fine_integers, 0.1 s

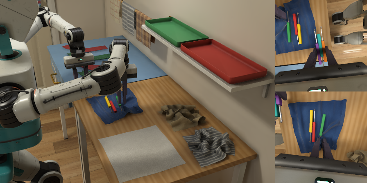R 495 -24 828, 0 0 -100, 99 -14 0, 12. L 358 130 834, 1 -16 -99, -100 -1 0, 33. Base. Camera 96 -1138 1554, 34 80 -50, 92 -39 0
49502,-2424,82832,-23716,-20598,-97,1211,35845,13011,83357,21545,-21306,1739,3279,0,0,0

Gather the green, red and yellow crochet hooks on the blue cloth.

49505,-2431,82830,-23710,-20601,-92,1211,35294,12429,82565,21802,-21564,1262,2273,-12,1,-4
